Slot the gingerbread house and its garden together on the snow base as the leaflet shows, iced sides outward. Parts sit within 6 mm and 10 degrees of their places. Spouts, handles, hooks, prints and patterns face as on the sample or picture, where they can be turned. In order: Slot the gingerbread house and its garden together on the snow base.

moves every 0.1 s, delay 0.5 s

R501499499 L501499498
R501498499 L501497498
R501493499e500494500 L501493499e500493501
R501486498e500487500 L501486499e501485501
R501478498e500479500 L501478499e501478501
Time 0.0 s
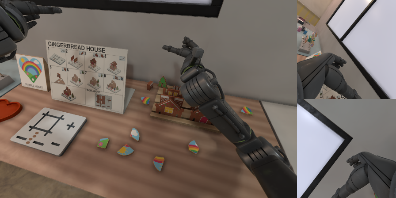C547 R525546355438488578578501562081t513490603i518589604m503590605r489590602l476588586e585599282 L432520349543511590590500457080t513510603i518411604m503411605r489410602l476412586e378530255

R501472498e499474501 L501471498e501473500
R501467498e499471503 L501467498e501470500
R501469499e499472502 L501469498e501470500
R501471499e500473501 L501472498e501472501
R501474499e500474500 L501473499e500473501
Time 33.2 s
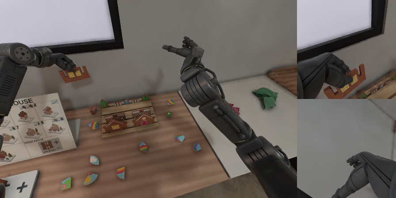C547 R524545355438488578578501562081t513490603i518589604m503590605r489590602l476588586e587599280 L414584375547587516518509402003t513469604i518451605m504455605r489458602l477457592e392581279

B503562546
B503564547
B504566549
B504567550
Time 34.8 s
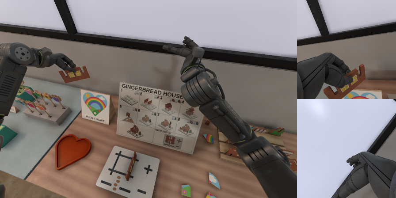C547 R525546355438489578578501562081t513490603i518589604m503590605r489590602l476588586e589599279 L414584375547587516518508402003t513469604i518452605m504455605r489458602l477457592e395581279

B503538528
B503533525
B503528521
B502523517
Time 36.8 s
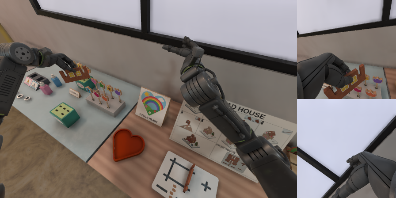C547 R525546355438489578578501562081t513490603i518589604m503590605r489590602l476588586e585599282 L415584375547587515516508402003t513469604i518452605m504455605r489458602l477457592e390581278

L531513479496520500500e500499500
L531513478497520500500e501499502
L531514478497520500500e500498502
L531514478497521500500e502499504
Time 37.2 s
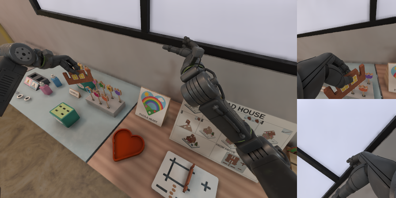C547 R524545355438489578578501562081t513490603i518589604m503590605r489590602l476588586e585599282 L421585370549587506502506400003t513469604i518452605m504455605r489458602l477457592e388578276

L531515478497521500500e504501506
L532515478498521500500e504500506
L532516477498521500500e505501507
L532516477498521500500e505499508
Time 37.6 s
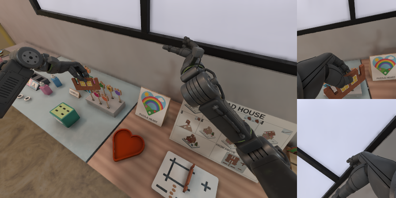C547 R525546355438489578578501562081t513490603i518589604m503590605r489590602l476588586e585599282 L431590363548587491479502402003t513469604i518452605m504455605r489458602l477457592e387578276

L533516477498521500500e506500509
L533516477499521500500e507500510
L533516477499521499500e509503511
L532516477500521499500e510503512
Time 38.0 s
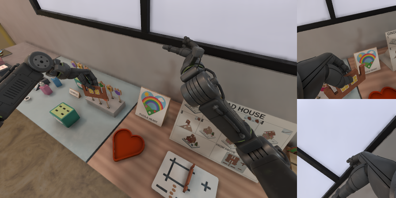C547 R524545355438489578578501562081t513490603i518589604m503590605r489590602l476588586e585599282 L441595356544587477456499410003t513469604i518452605m504455605r489458602l477457592e388577277

L532517477500521499500e511503513
L532517477500520499500e511502513
L533516477500520498500e513503514
L533517477499520498500e514502515
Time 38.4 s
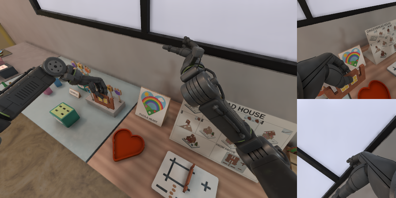C547 R524545355438489578578501562081t513490603i518589604m503590605r489590602l476588586e585599282 L452601348536586465435497424003t513469604i518452605m504455605r489458602l477457592e389577279

L532517476500521498500e515502516
L532518476500521497500e517505516
L533518476500521497500e519505517
L533518476500520497500e521506517
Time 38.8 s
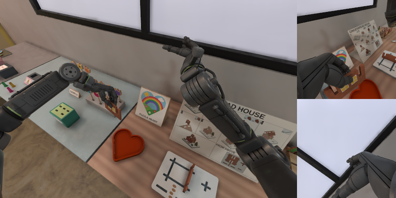C547 R524545355438489578578501562081t513490603i518589604m503590605r489590602l476588586e585599282 L462608340528586457418498442003t513469604i518452605m504455605r489458602l477457592e392578283

L534518476500520497500e522503518
L534519475500520497500e524504518
L535519475500520497500e526503519
L534520474500520497500e528505518
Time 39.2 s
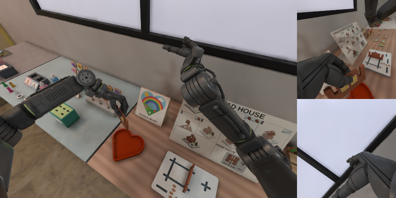C547 R524545355438489578578501562081t513490603i518589604m503590605r489590602l476588586e584599282 L473614332519585451407500464003t513469604i518452605m504455605r489458602l477457592e396579287

L535520474501520497500e531507518
L535520473501520497500e534506518
L536520474501520496500e536505517
L536520474501520496500e539504517
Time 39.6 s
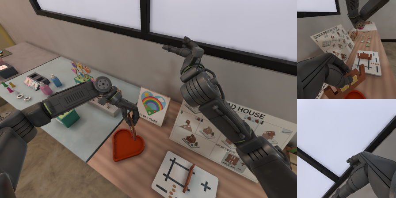C547 R524546355438489578578501562081t513490603i518589604m503590605r489590602l476588586e584599282 L484621324510585447401504488003t513469604i518452605m504455605r489458602l477457592e403580293

L536522473501520497500e541506515
L536522473501520497500e544505514
L535522473501519497500e546505512
L535522473501519497500e547506508
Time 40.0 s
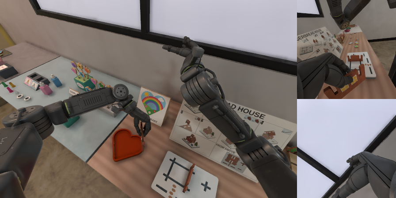C547 R524545355438489578578501562081t513490603i518589604m503590605r489590602l476588586e584599282 L496628315500585447401507512003t513469604i518452605m504455605r489458602l477457592e413582299

L535523472501519497500e549507505
L535524473502518496500e551507503
L532524475502517496500
L528524478502515497500
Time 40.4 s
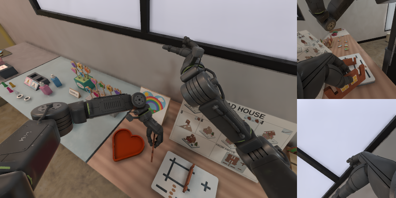C547 R524545355438489578578501562081t513490603i518589604m503590605r489590602l476588586e584599282 L508635306490585448407511535003t513469604i518452605m504455605r489458602l477457592e427584304

L521522483501512498500e538508494
L514519488501509498500e530503496
L507514493
L502509497
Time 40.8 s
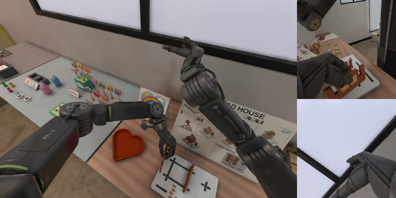C547 R524545355438489578578501562081t513490603i518589604m503590605r489590602l476588586e584599282 L519644298482586452418514555003t513469604i518452605m504455605r489458602l477457592e443586307

hold
hold
L499500499
hold
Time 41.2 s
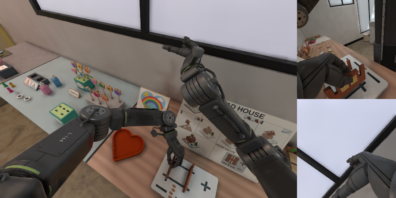C547 R524545355438488578578501562081t513490603i518589604m503590605r489590602l476588586e584599282 L526652292478587456427515567003t513469604i518452605m504455605r489458602l477457592e457589305

hold
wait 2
L498499499
L497500500
hold
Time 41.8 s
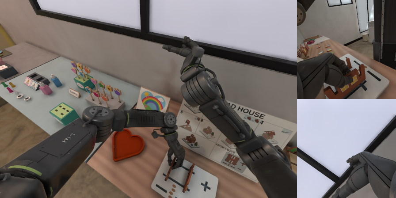C547 R524545355438488578578501562081t513490603i518589604m503590605r489590602l476588586e584599282 L527653292478587456427515567003t513469604i518452605m504455605r489458602l477457592e459589305

hold
L499499499
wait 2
L501501498501500501500
L502504498502500502500
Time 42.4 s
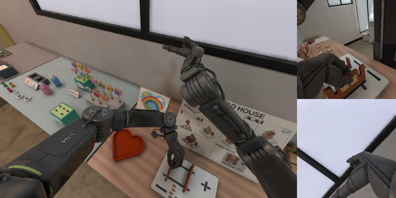C547 R524545355438489578578501562081t513490603i518589604m503590605r489590602l476588586e584599282 L526653292478587456427515567003t513469604i518452605m504455605r489458602l477457592e458589305

L502505498
L500505499
L499505499
L499505499
L499505499
L499505499
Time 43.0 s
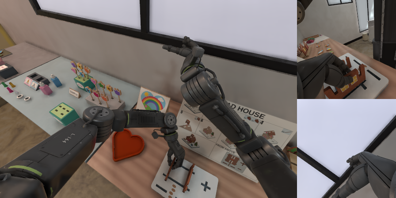C547 R524545355438489578578501562081t513490603i518589604m503590605r489590602l476588586e584599282 L527654292477587457427514567003t513469604i518452605m504455605r489458602l477457592e459589304

L499505499
L499505499
L500504499
hold
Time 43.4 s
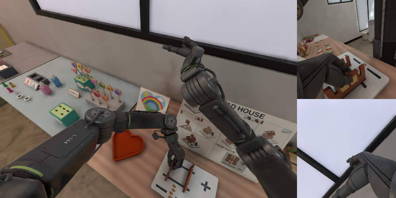C547 R524545355438489578578501562081t513490603i518589604m503590605r489590602l476588586e584599282 L527656292476587458427513567003t513469604i518452605m504455605r489458602l477457592e460590304

hold
L499499499
hold
hold
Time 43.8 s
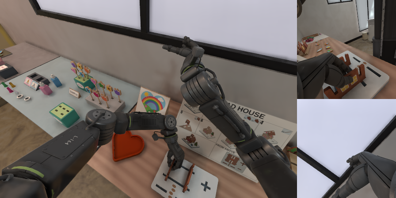C547 R524545355438488578578501562081t513490603i518589604m503590605r489590602l476588586e584599282 L527658292477588458427513567003t513469604i518452605m504455605r489458602l477457592e461591303

hold
hold
hold
R500499499t500505501i500495501m500494500r500495500l500496502 Lt500494498i500503499m500503499r500501500
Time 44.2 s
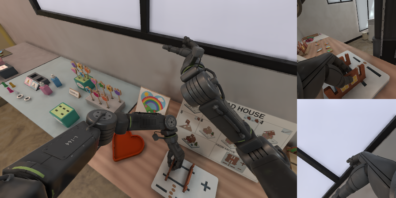C547 R524545355438488578578501562081t513490603i518589604m503590605r489590602l476588586e584599282 L527658292477588458427513567003t513469604i518452605m504455605r489458602l477457592e461592303

R501498500499500500500t500511501i500489501m500489500r500489500l500492504 L499499499t501500500i500500501m500501500r500501500
R503498502498499500500t500511501i500487501m500488500r500488500l500492504 Lt500501500i500499500m500499500r500499500l500499500
R505498504497498499500t500512500i500489500m500488500r500488500l500494503 L499498499t499501500i500498500m500498500r500498500l500498500
R511501506495497499500t500511500i500489500m500488500r500488500l501492502 Lt499502499i500498499m500497499r500497500l500497500
R517504507492496498500t500512500i500490500m500488500r500488500l501489502 Lt499502500i500497500m500497500r500496500l500496500
R526509505489495498500t500503500i500499500m500499500r500495500 L500497498t500508500i500492500m500491500r500488500l500489500
R532512501487494497500t500507499i500497499m500499499r500496500l500493500e535486485 L500495498t500510500i500491500m500489500r500485500l500486500
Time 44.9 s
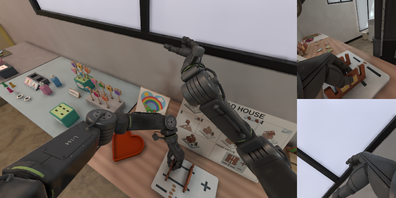C547 R525545355438489578578501562071t513498605i518580606m503581605r490582602l476582589e584599282 L527658292477588458427513567005t514470605i518451606m504454605r489458603l477457592e461591303

R536513497486494497500t500502500i500496500m500497500l500498500e540484480 L499490499500499500500i500494500m500491500
R538514495486494496500t500499500i500499500m500498500l499498500e541482477 L498485499l500492500
R538514493486494496500t500504500i500497500m500498500e539481475 L496480501500498500500
R539515490487494495500t500502500i500499500m500498500l500499500 L494477502500497500500
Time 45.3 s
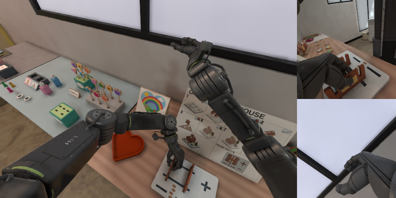C547 R529546358435495576576504565043t513511605i518567606m503567605r490567602l477571592e588597281 L527658292477588458427513567010t513472604i518448605m504451605r489454602l477453592e461591303

R539515487487494495500t500504500i500497500m500499500 L490475504500494499500
R539515484487493495500t500499500i500499500m500499500 L487475506500492498500
R539516480486493494500t500499500i500501500m500499500 L483477509500489498500
R538515477486493494500t500499500i500501500 L479479512500486498500
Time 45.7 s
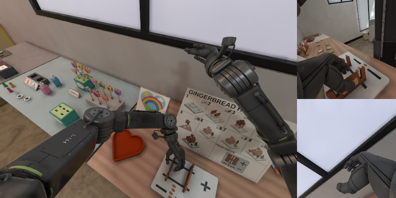C547 R541552357430510571571513569040t513513604i518565605m503566605r490565602l477566592e600592275 L527655292477588458427513567028t513481604i518440605m504440605r489440602l477439592e459590304

R538516472486493493500 L475481514500484498500
R536516469486493493500 L472482515500483497500e454488499
R535518465486493492500 L470483516500482497500
R533519464486493492500 L470483517501482497500
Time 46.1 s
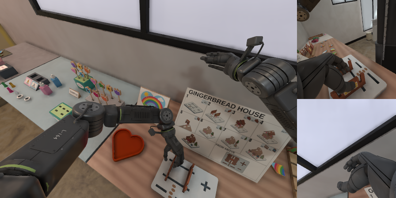C547 R555558353426524563567520572036t513515604i518563605m503564605r490564602l477566592e613585264 L524646294481588456422514561029t513482604i518440605m504440605r489440602l477438592e452586307

R532519463486493491500 L470483517501482497500
R531519463486492490500 L470484517501482497500
R531520463486492490500 L470484517501482497500
R530520463486492489500e498438463 L469484517501482498500
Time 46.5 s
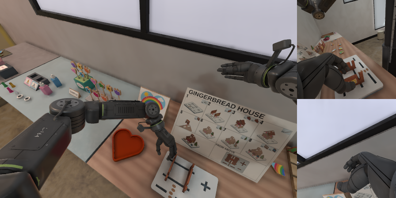C547 R568564344424539551563527573036t513515604i518564605m503563605r490564602l477566592e624576249 L516640299492589454412516546029t513482604i518440605m504440605r489440602l477438592e437583307

R530520464486493489500 L468484518502481498500
R530520465486493488500 L467484518502480498500e461486480
R532521467486492488500 L467484519502480497500e463484479
R533522469487492487500 L467483519502480497500e465486477
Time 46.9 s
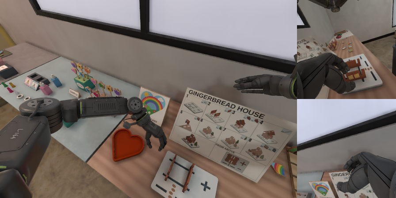C547 R580572331425554537559532574036t513515604i518564605m503563605r490564602l477566592e630559232 L507634306505589455405518526029t513482604i518440605m504440605r489440602l477438592e421579305

R535522471487492486500 L467484518502480497500e468488476
R535523473487492486500 L468484518502481498500
R536523473488492485500 L468484518502481498500
R537524474488491485500 L468485518503481498500
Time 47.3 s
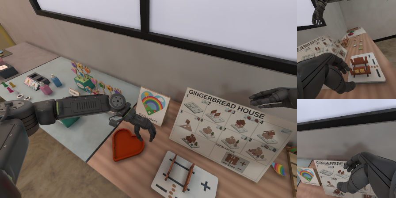C547 R591579319430569521558537573036t513515604i518564605m503563605r490564602l477566592e629539220 L497629312517590460402521504029t513482604i518440605m504440605r489440602l477438592e407575299

R538525474489491484500 L468485517503480498500
R539525474489492484500 L468485517503480499500
R539525474490492483500 L469485517503481499500
R539525475490492483500 L469485517503481499500
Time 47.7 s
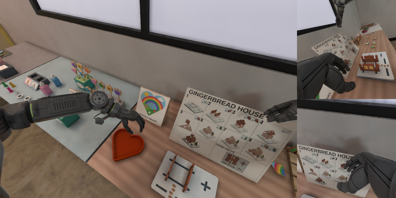C547 R603588309441580503557539573036t513515604i518564605m503563605r490564602l477566592e626533216 L486623319529590468405524482029t513482604i518440605m504440605r489440602l477438592e395570290

R539525475491492482500 L469485517503481499500
R539525475491492482500 L469485517503480499500
R538525475492492482500 L469485517503480499500
R538526475493491482500 L468486518503480499500
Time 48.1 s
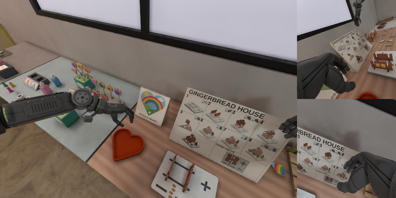C547 R617597300456589487556538573036t513515604i518564605m503563605r490564602l477566592e625530215 L476618326537590479412527461029t513482604i518440605m504440605r489440602l477438592e387566281

R537526475494491481500 L468486518503481499500
R537525475495492481500 L468486518504481500500
R535525476495492482500 L470486517504481500500
R534524477496493483500 L471487516504481500500
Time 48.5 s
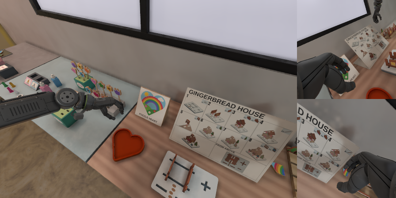C547 R631606291477594474557535575036t513515604i518564605m503563605r490564602l477566592e625528215 L465613333542590491424529442029t513482604i518440605m504440605r489440602l477438592e381563273

R531523479497493484500 L474488515503483500500
R529521481498494485500 L475489514503484500500
R526519482498494487500 L477490513502486501500
R524518483498494487500 L478491512502486501500
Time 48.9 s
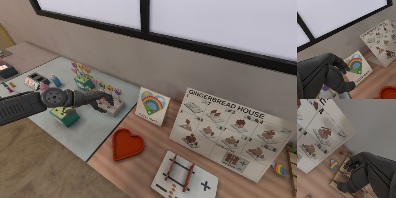C547 R645615283501594466556528578036t513515604i518564605m503563605r490564602l477566592e624526216 L455608340543590504439532428029t513482604i518440605m504440605r489440602l477438592e377559266

R524518483499495488500 L479491512502487501500
R523519484499495488500 L479491512503487500500
R524519483500495488500 L479492512503487500500
R523519483500494487500 L479493512502486501500
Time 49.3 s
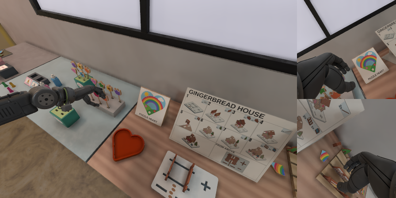C547 R657623276520590463554521581036t513515604i518564605m503563605r490564602l477566592e625528217 L446604346541590516455535418029t513482604i518440605m504440605r489440602l477438592e375557261

R523519483500494487500 L479493512502486501500
R521520485500495488500 L479494512502486501500
R518519487500496490500 L480497511502488501500
R514517490500497492500 L483499509502490501500
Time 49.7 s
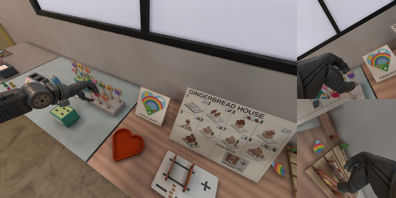C547 R666629270535586463551515584036t513515604i518564605m503563605r490564602l477566592e626531217 L438601351537590524468537413029t513482604i518440605m504440605r489440602l477438592e375557259

R509512493 L488501506501493501500
R505508495500499497500 L493503503501496500500
R502503497500499499500
hold
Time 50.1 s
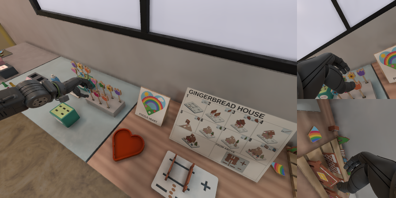C547 R674636265550580466547508588036t513515604i518564605m503563605r490564602l477566592e628537217 L431599356532589532482539410029t513482604i518440605m504440605r489440602l477438592e374556258

hold
hold
hold
hold
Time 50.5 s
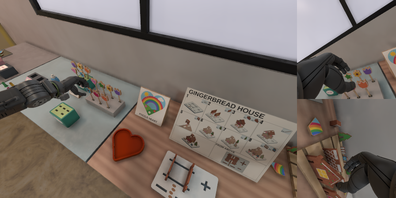C547 R678640263555577467546506589036t513515604i518564605m503563605r490564602l477566592e629542218 L427600358528589535489540409029t513482604i518440605m504440605r489440602l477438592e374557258

R499499498
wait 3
R501502499t500503500i500497500m500498500r500497500l500498500
R502507499t500505500i500495500m500495500r500495500l500496500
R504515497t500505500i500495500r500495500
R506521496t500504500i500495500m500495500r500495500l500496500
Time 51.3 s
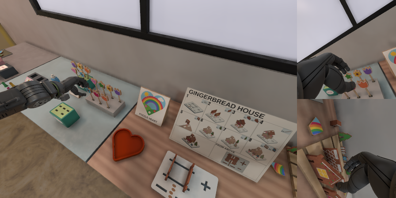C547 R678640263555577467545506589036t513515604i518564605m503563605r490564602l477566592e629542218 L427600358528589535489540409029t513482604i518440605m504440605r489440602l477438592e374557258

R508523495t500504500i500495500m500495500r500495500l500496500
R507522496t500504500i500495500m500495500r500495500l500496500
R504517497t500504500i500495500m500495500r500495500l500495500
R502510497t500504500i500494500m500495500r500495500l500495500
